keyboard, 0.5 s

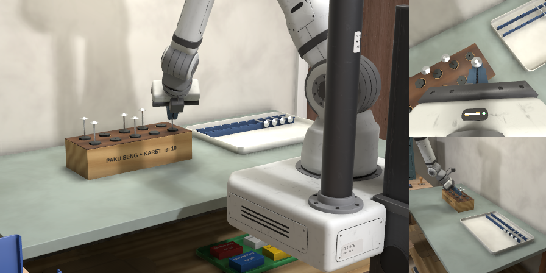R -80 389 1663, -11 70 70, 99 0 16, 2. Base. Camera 506, 0 26 97, 100 0 0

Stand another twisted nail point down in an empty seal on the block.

> f10 w1 k1 x2
